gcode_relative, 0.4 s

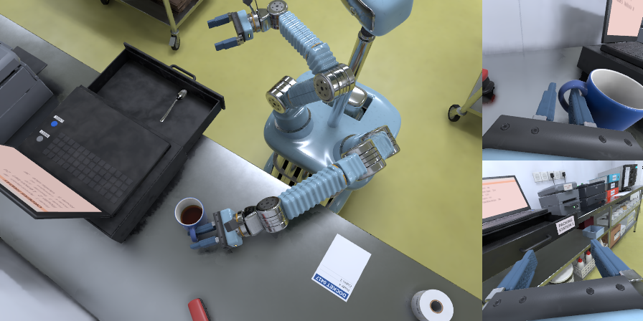R 146 -447 80, 76 -64 -9, -65 -76 -2, 94. L 737 -98 54, 72 -65 -24, -67 -75 0, 25. Camera 804 149 1037, -31 -25 -92, -56 83 -4

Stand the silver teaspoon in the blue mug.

T1 G91 G1 X39.5 Y2.0 Z15.0 A2.3 B5.8 C5.0 S94.0
T2 G91 G1 X-17.0 Y15.7 Z0.9
